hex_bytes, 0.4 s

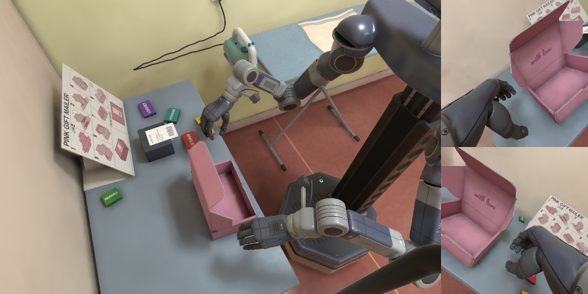R -41 809 634, -7 97 -24, -85 -18 -49, 25, tips 15 27 125, 21 67 126, 4 67 125, -12 67 122, -28 69 109. L 78 809 279, -20 97 15, 97 18 13, 75, tips 14 -2 125, 21 -92 125, 4 -92 125, -13 -92 122, -27 -90 109. Base. Camera 954, -3 81 58, 100 3 0

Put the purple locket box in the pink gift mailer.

7EC81D81880B802803BDB8008008008008008008008008008008008008008008007FD7DF81880080080037D800800800800800800800800800800800800800800800C19720806
